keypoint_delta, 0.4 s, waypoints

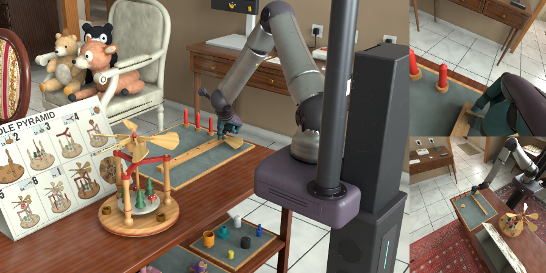R 69 748 1716, -26 94 22, 64 0 77, 0, tips 15 37 124, 16 54 125, 7 44 65, -10 41 58, -22 41 53. Base. Camera 790, 0 40 92, 100 -1 0

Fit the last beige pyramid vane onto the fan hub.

R490463484499501489497502491t500507498i501492497m500500500r500500500l500500500 B500500500
